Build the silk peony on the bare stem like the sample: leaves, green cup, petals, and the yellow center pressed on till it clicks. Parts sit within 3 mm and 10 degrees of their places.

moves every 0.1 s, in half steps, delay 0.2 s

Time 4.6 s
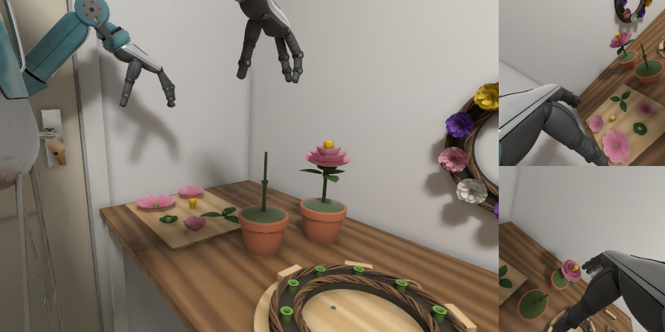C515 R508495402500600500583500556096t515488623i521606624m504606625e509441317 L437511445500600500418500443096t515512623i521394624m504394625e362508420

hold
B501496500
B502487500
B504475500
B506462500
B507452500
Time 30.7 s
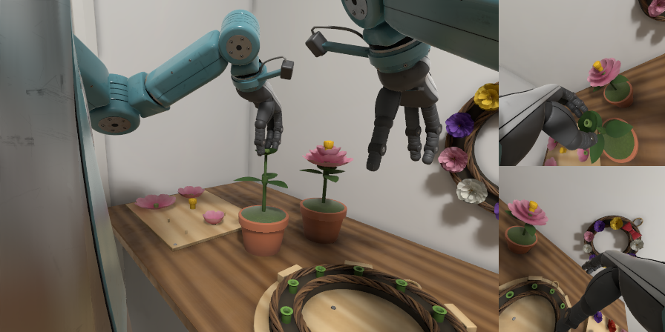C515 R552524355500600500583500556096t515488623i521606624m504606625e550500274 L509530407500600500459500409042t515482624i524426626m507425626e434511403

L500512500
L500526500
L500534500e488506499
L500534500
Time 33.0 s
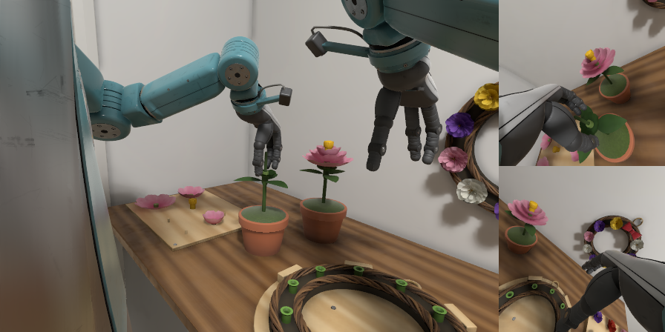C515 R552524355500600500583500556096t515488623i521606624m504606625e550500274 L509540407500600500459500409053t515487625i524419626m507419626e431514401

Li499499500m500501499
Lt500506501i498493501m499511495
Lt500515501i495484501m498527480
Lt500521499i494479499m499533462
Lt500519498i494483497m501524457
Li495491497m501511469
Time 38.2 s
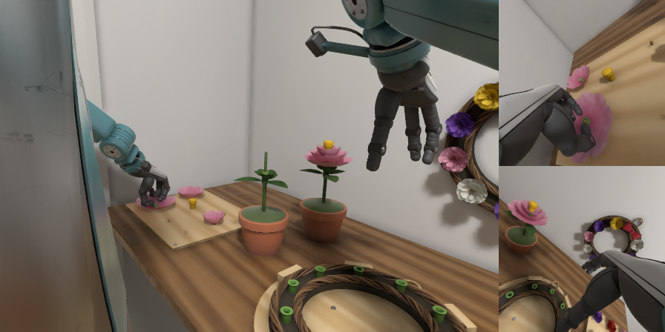C515 R552524355500600500583500556096t515488623i521606624m504606625e550499274 L435584458500600500459500409011t517472606i517435608m506456574e381488403

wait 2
Lt500495500i500504500
hold
Li500504501
Li500504500
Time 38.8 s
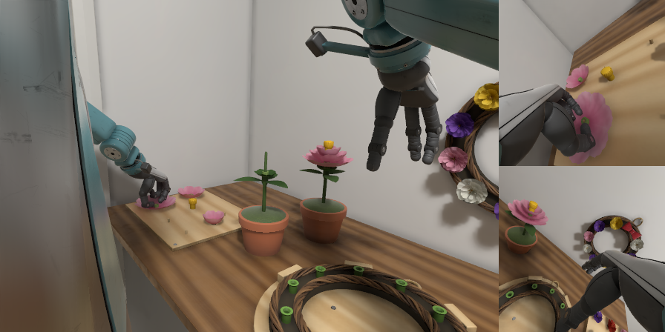C515 R552524355500600500583500556096t515488623i521606624m504606625e550499274 L435584458500600500459500409008t517469606i518437607m506456574e381489403

Lt500503500i500505500
Lt500504500i501505500
Li500505500
Li500505500
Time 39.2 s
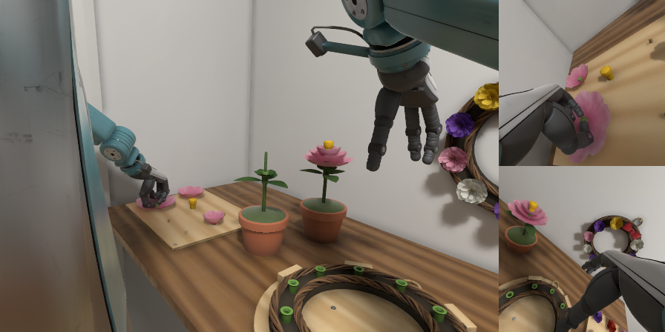C515 R552524355500600500583500556096t515488623i521606624m504606625e550499274 L435585458500600500459500409003t517467606i518441608m506457574e381489403

Lt500498500i500502499m500500499
Lt501495498i501503497m500500497
Li501503497
Lt500495498i501506497m500500497
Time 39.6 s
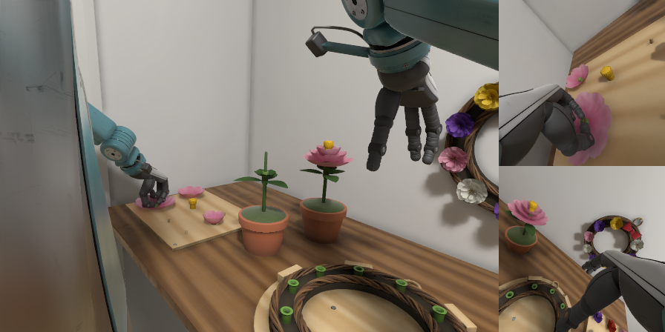C515 R552524355500600500583500556096t515488623i521606624m504606625e550499274 L435585458500600500459500409003t517468606i519444608m506456573e381489403

Lt500496499m500500497
Li501508496m500500497
Lt500495498m500500497
L500498500
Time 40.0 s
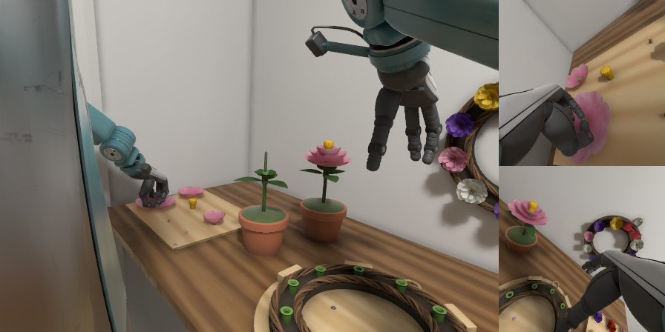C515 R552524355500600500583500556096t515488623i521606624m504606625e550499274 L435584458500600500459500409002t518467606i518443609m506456569e381489403

L500490500i502509495m500500497
L500478500
L500468500
L508454495t500494496m500500497
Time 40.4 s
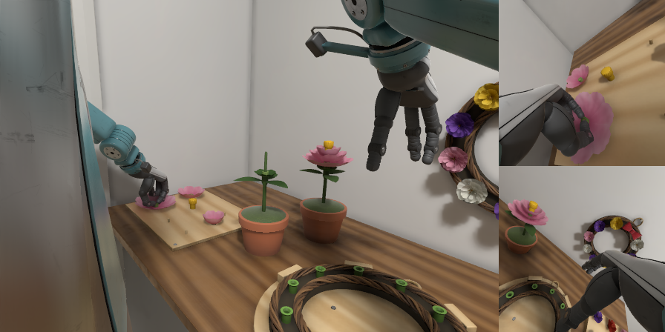C515 R552524355500600500583500556096t515488623i521606624m504606625e550499274 L435582458500600500459500409002t518467607i519443609m506456566e381486403

L525434484
L540420475
L550414466i501508495m500499499
L553412462
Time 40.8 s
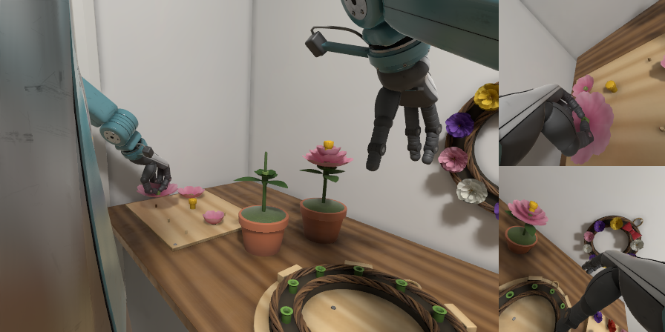C515 R552524355500600500583500556096t515488623i521606624m504606625e550499274 L438572456500600500459500409002t518467607i519443609m506456564e381478405

L553412462
L556410464
L556412464
L555412462e512456497
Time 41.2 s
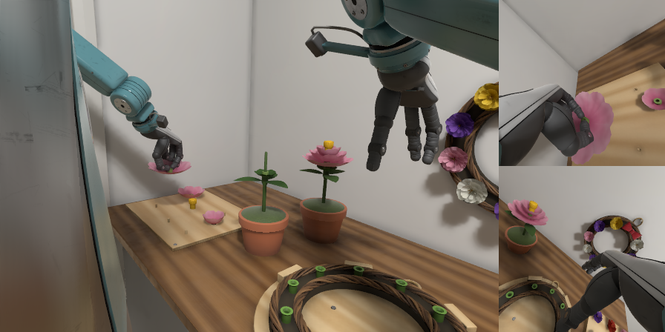C515 R552524355500600500583500556096t515488623i521606624m504606625e550499274 L450553448500600500459500409002t518467607i518443609m506455563e384463406

L555412462e516462499
L559416460e520472503
L565422457e528470506
L571432453e551456508
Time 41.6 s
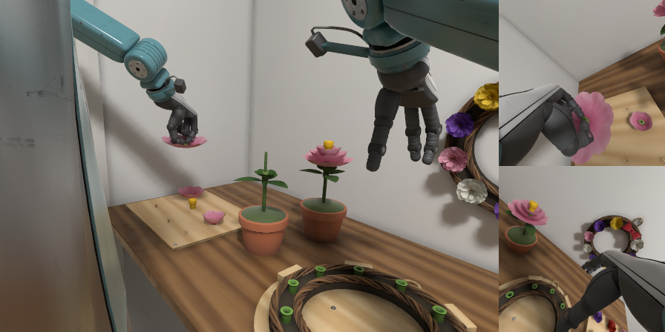C515 R552524355500600500583500556096t515488623i521606624m504606625e550500274 L461534440500600500459500409002t518467607i518443609m506455563e386454406

L579442450e575438507
L584456444
L590474439
L592494439
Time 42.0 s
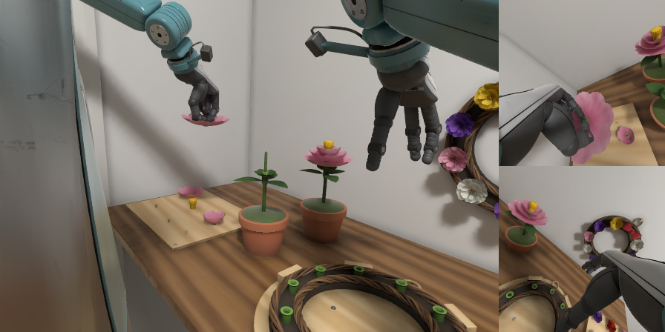C515 R552524355500600500583500556096t515488623i521606624m504606625e550500274 L477521430499600500459500409002t518467607i518443609m506455563e397444407

L592512439
L586526442e608504500
L578536446e593532507
L563538457e575540507
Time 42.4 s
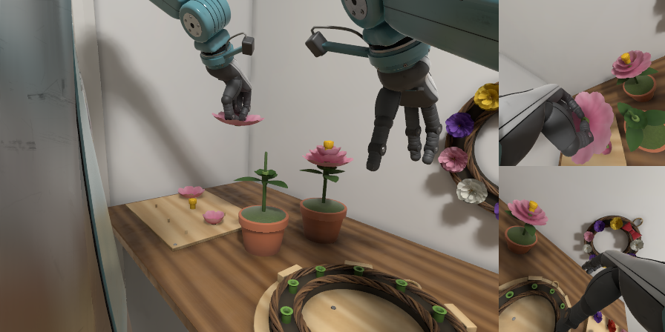C515 R552524355500600500583500556096t515488623i521606624m504606625e550500274 L496521417499600500459500409002t518467607i518443609m506455563e421434407

L546530469e556528500
L529518482
hold
hold
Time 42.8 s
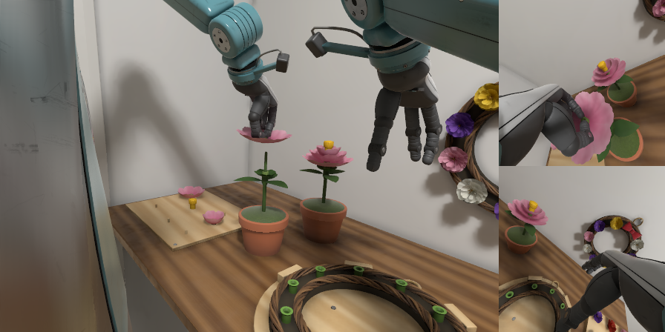C515 R552524355500600500583500556096t515488623i521606624m504606625e550500274 L508528408499600500459500409002t518467607i518443609m506455563e438441407

L498500500
hold
hold
hold
hold
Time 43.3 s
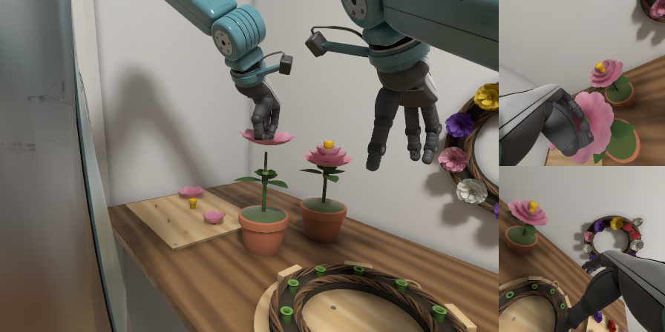C515 R552524355500600500583500556096t515488623i521606624m504606625e550500274 L509528408500600500459500409002t518467607i518443609m506455563e440441407

L500510502494500496500
L500518502490500495500
L498520502492500495500
L500516500
L500514498
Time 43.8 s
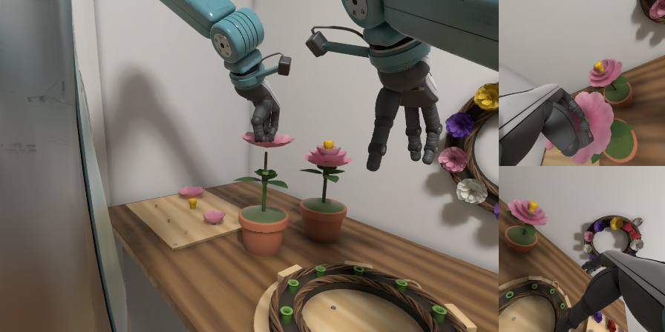C515 R552524355500600500583500556096t515488623i521606624m504606625e550500274 L509530408502600496459497409002t518467607i518443609m506455563e439443408

L500512500
hold
L500502500t499494496i502508496
hold
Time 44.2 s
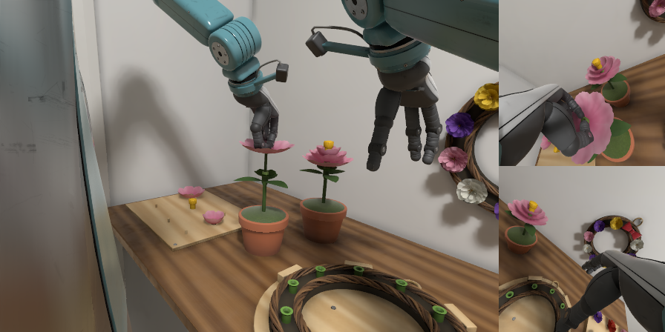C515 R552524355500600500583500556096t515488623i521606624m504606625e550500274 L509533408503600495459497409002t518467607i518443609m506455563e439445409

hold
Lt499495498i500506498
Lt500501506i499496509m500503510
Lt499519517i500474518m499494540
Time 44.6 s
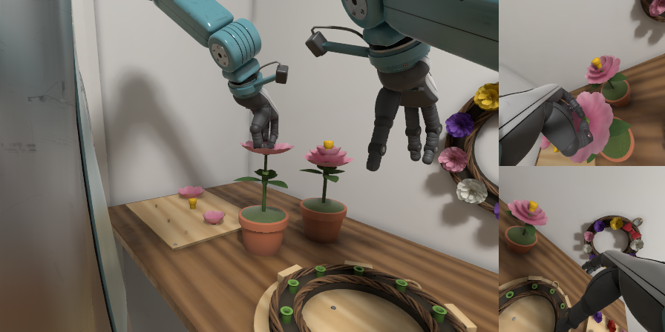C515 R552524355500600500583500556096t515488623i521606624m504606625e550500274 L509533408503600495459497409002t517466606i520443609m506455563e439445409

Lt494538517i500458515m499461559
Lt497541510i504457505m500444551
Lt500529502i504478499m501448525
Lt502514499i502493499
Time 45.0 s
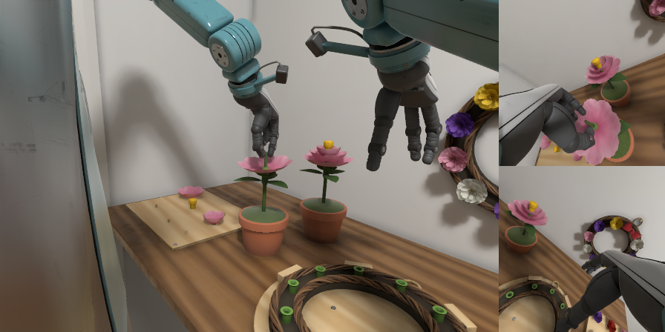C515 R552524355500600500583500556096t515488623i521606624m504606625e550500274 L509533408503600495459497409049t514490624i519412627m506441613e439445409

Lt501506499i503496499m501484499
Li502497499
hold
L500488500t500498501i501502501m500501500
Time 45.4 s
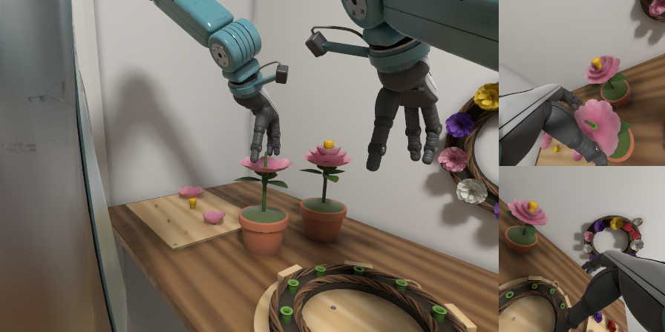C515 R552524355500600500583500556096t515488623i521606624m504606625e550500274 L509533408503600495459497409096t515511623i522397625m506400626e439445409

L500466500i500502501
L480458507
L447468520500500502500
L418484530
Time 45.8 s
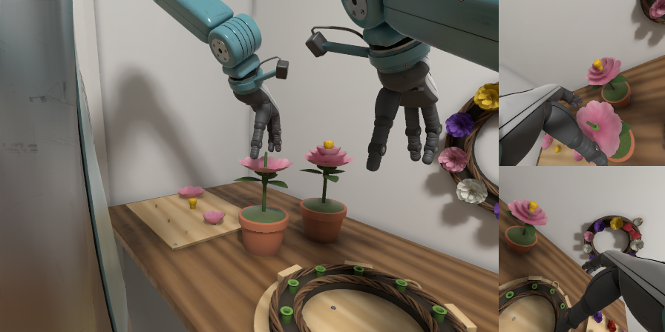C515 R552524355500600500583500556096t515488623i521606624m504606625e550500274 L509529408503600495459497409096t515510624i524397625m507396625e435442408

L400494537502500502500
L394498538
L392500538502500502500
L402500535
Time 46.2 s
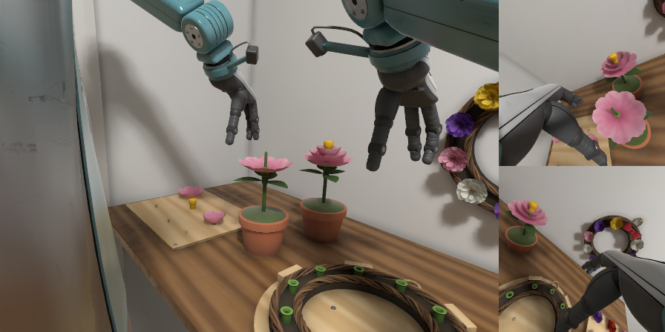C515 R552524355500600500583500556096t515488623i521606624m504606625e550500274 L491526415502600496459497409096t515510624i524397625m507397625e412445411

L418502528502498502500
L432502525
L434502525502500502500e409668460
L426506531e423686437
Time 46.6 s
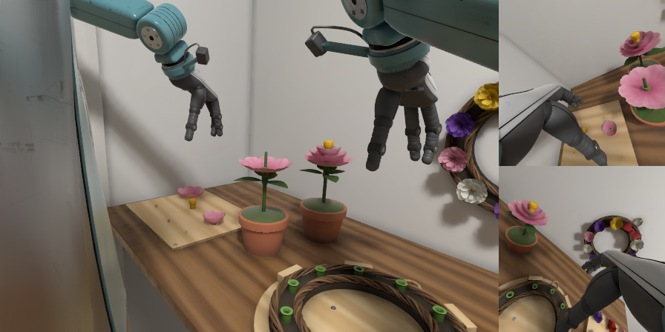C515 R552524355500600500583500556096t515488623i521606624m504606625e550500274 L471526421502600497459498409096t515510624i524397625m507397625e386465408

L411514544502500504500e440656422
L412522554
L416532564504498504500
L431544575
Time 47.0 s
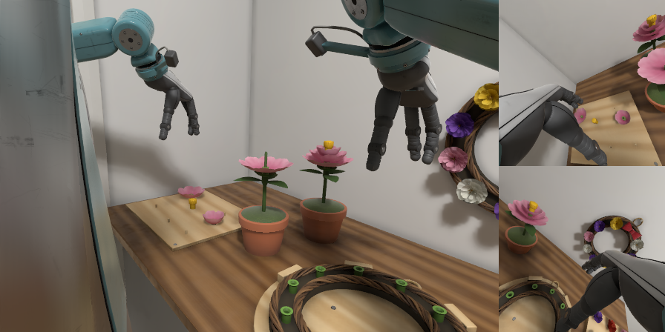C515 R552524355500600500583500556096t515488623i521606624m504606625e550500274 L458527428502600498459499409096t515510624i524397625m507397625e375493397

L450556584
L474564586502500502500
L496570584
L518574583e531478544
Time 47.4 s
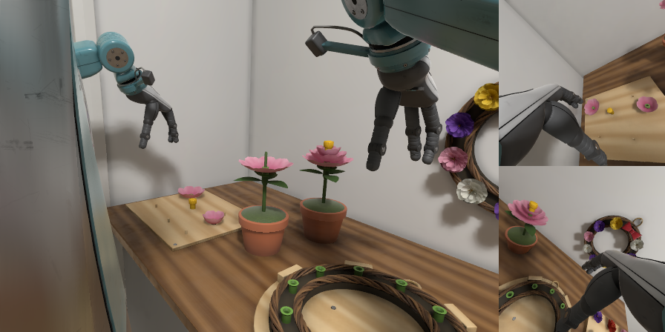C515 R552524355500600500583500556096t515488623i521606624m504606625e550500274 L443537445501600499459499409096t515510624i524397625m507397625e371503388

L530576580e546476553
L538574578e560494550
L541572575e575526537
L541570573
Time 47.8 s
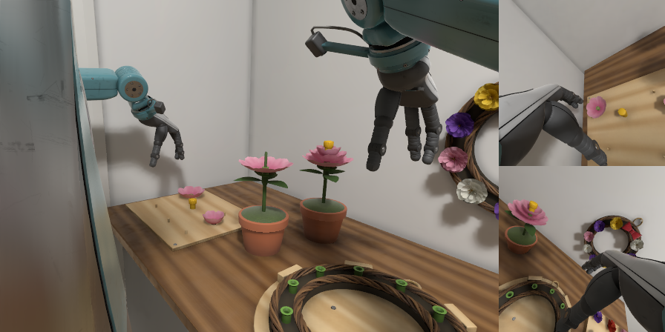C515 R552524355500600500583500556096t515488623i521606624m504606625e550500274 L445551460500600499459499409096t515510624i524397625m507397625e376500395

L541564567
L534550552
L525532534
L513514517
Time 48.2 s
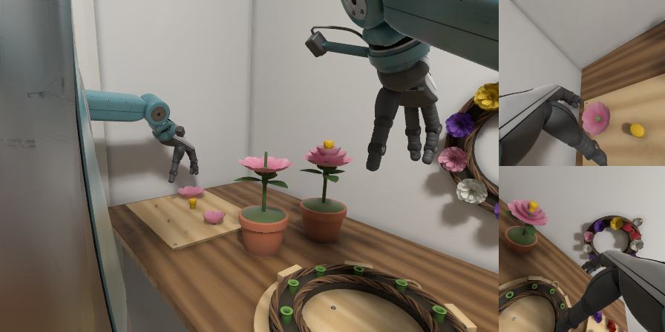C515 R552524355500600500583500556096t515488623i521606624m504606625e550500274 L453566475500600499459499409096t515510624i524397625m507397625e394508401

L505504508
hold
L500500500
hold
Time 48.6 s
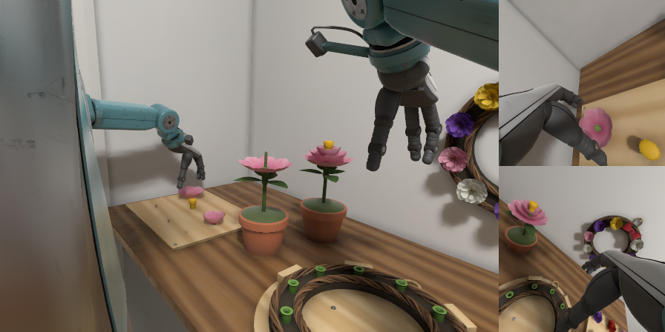C515 R552524355500600500583500556096t515488623i521606624m504606625e550500274 L456570480500600500459500409096t515510624i524397625m507397625e402511402

hold
hold
L500512500
L500526500
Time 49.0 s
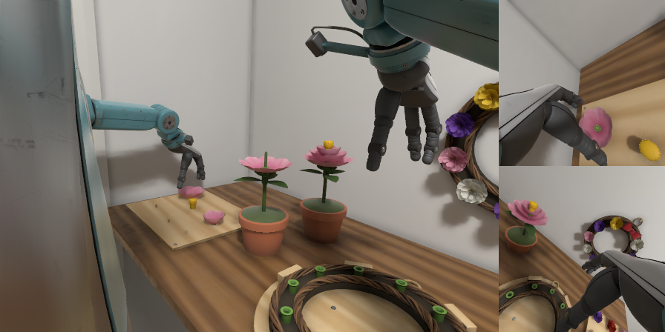C515 R552524355500600500583500556096t515488623i521606624m504606625e550500274 L456570480500600500459500409096t515510624i524397625m507397625e401511402

L500532500
L500530500
L500528498
L500524500
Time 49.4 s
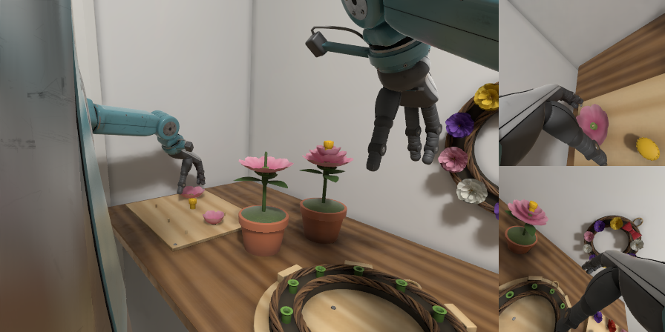C515 R552524355500600500583500556096t515488623i521606624m504606625e550500274 L456576480500600500459500409096t515510624i524397625m507397625e404513401

L500516500
hold
hold
hold
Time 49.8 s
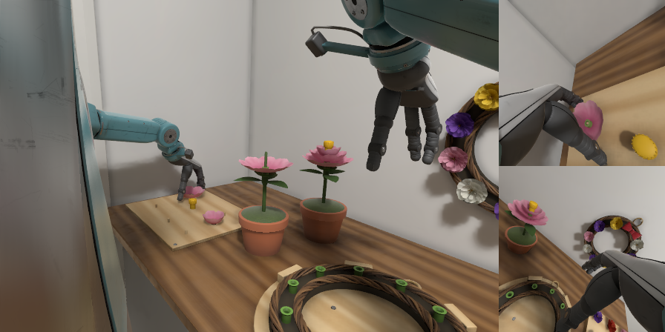C515 R552524355500600500583500556096t515488623i521606624m504606625e550500274 L456580480500600500459500409096t515510624i524397625m507397625e405514400

hold
Lt500493501i500505500m500506500
Lt500488501i500511500m500511500
Lt500494501i500504501m500501500
Lt500497501i500499500m500499500
Lm500498500
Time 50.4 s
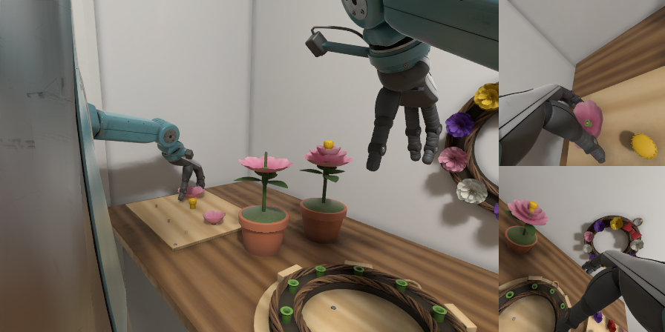C515 R552524355500600500583500556096t515488623i521606624m504606625e550500274 L456580480500600500459500409084t515504624i524404626m506404625e405514400

hold
Lt500500499
hold
Li500504500m500505500
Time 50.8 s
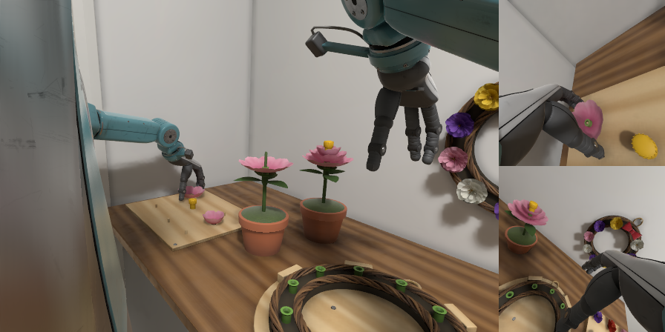C515 R552524355500600500583500556096t515488623i521606624m504606625e550500274 L456580480500600500459500409085t515502626i524402626m507402625e405514400

Lt500499499
Lt500498499m500505500
Lt500497500i500503500m500503500
Lt500499500i500500499
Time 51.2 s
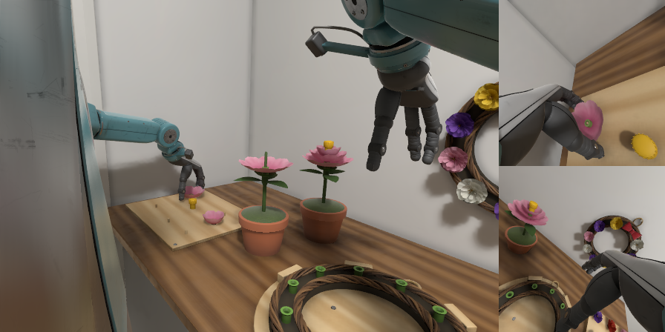C515 R552524355500600500583500556096t515488623i521606624m504606625e550500274 L456580480500600500459500409080t515501625i524405626m506406625e405514400

Lt500498500
Li500499500
Lt500496500i500502501m500502500
Lt500496500
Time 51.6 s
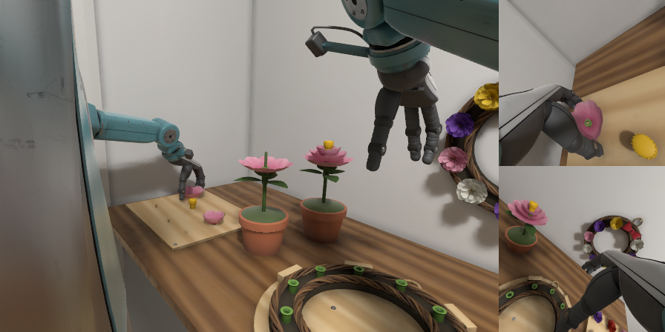C515 R552524355500600500583500556096t515488623i521606624m504606625e550500274 L456580480500600500459500409076t515498624i524406625m506408625e405514400

Lm500503500
hold
Lt500497500i500503500
L500498500t500498500i500502500
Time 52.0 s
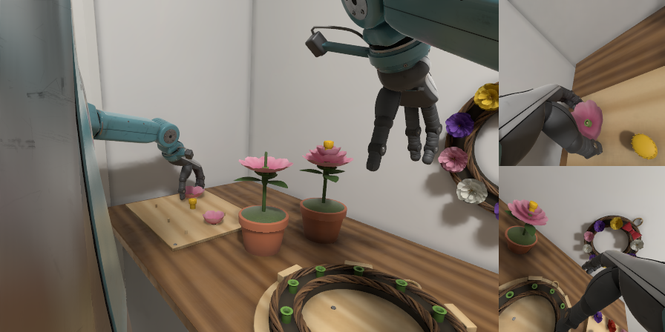C515 R552524355500600500583500556096t515488623i521606624m504606625e550500274 L456580480500600500459500409073t515496624i524406626m506410625e405514400

L500492500t500499500
L500482500
L500472500i500501500
L504464498t500499500
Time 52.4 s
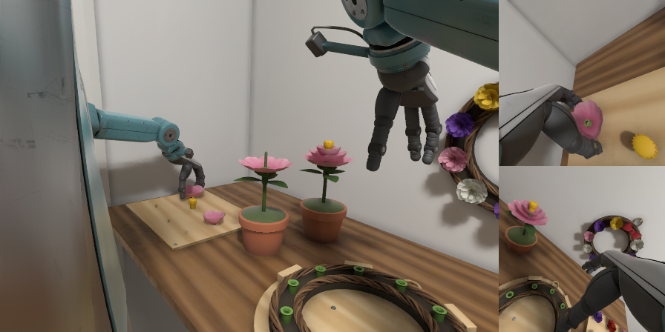C515 R552524355500600500583500556096t515488623i521606624m504606625e550500274 L456578480500600500459500409072t515497624i524407626m506411625e404514401

L513450481m500499500
L527436462
L540428445
L546424437
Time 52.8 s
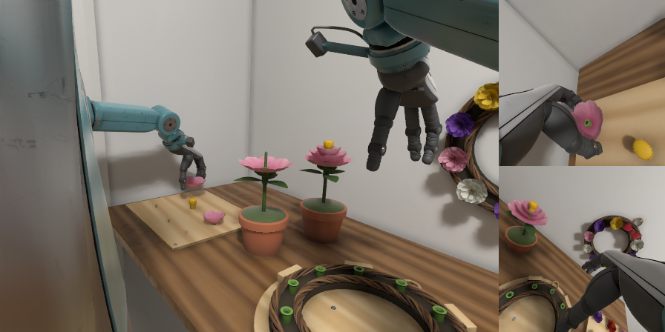C515 R552524355500600500583500556096t515488623i521606624m504606625e550500274 L458570477500600500459500409073t515497624i524407626m506411625e401512401

L547424434
L549426432
L549426434
L549426432
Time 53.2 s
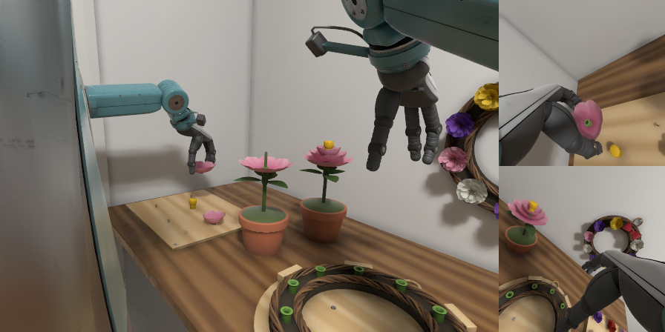C515 R552524355500600500583500556096t515488623i521606624m504606625e550500274 L468554464500600501460501409073t515497624i524407626m506410625e396509401

L551428430
L553434428
L555442426
L559448422
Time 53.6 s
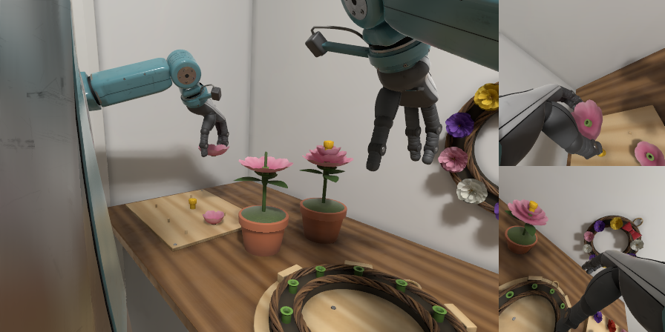C515 R552524355500600500583500556096t515488623i521606624m504606625e550500274 L478538449500600501460501409073t515497624i524407626m506410625e400508403

L560456418
L562464415
L564472413
L564478413
